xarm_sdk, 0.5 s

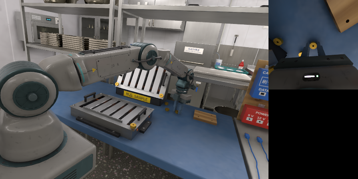R 755 -168 836, 1 0 -100, -36 -93 0, 25. Base. Camera -78 -400 1221, 79 53 -32, 58 -81 11
arm.set_servo_cartesian([754.7, -167.8, 835.8, -179.9, -0.6, -20.8])
arm.set_gripper_position(193)
base.move(0.0, 0.0, 0.0)

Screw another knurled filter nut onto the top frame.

arm.set_servo_cartesian([752.1, -165.4, 901.6, -179.9, -0.7, -19.3])
arm.set_gripper_position(0)
